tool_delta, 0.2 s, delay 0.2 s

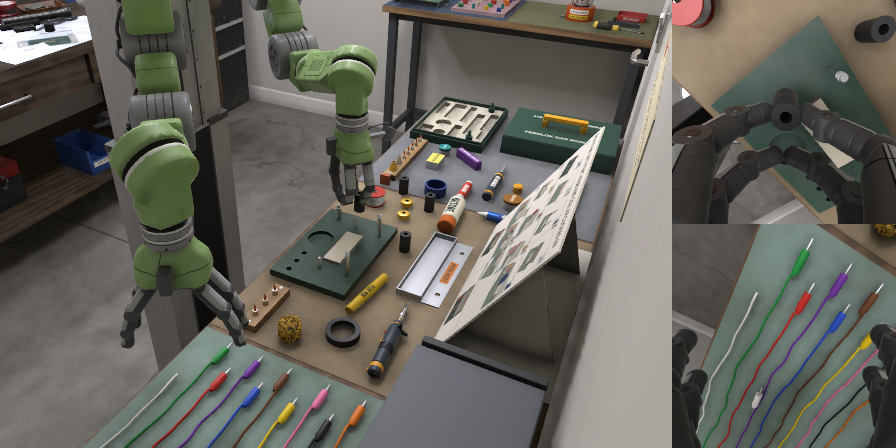R -199 558 576, 0 100 0, 100 0 3, 126, tips 18 -74 147, 18 74 147, -18 74 147, -18 -74 147. L 33 596 987, 1 100 1, 38 1 -92, 16, tips 18 17 146, 18 -15 147, -18 -8 143, -18 8 143. Base. Camera 1551, 0 56 83, 100 -1 0

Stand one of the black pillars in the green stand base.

R500500500i500500500m500500500r500500500 L493503507500499501486t500493498i500509497m500500501r500500501 B500500500
